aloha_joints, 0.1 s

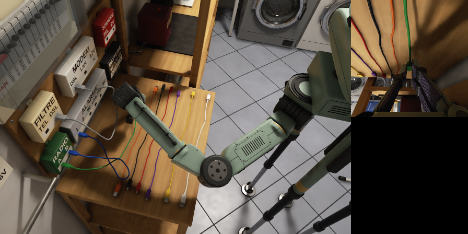R joints -54 79 71 86 -105 -86 52, 796 -11 55, 6 -57 -82, 100 10 0, 11. Torso joints 599. Base. Camera 540 638 873, 9 -60 -79, -97 -22 6
[-0.938, 1.371, 1.248, 1.509, -1.836, -1.505, 0.908, 0.09, 0.599, 0.000, 0.000, 0.000]

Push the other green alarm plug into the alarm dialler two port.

[-0.967, 1.443, 1.201, 1.532, -1.879, -1.517, 0.807, 0.00, 0.599, 0.000, 0.000, 0.000]
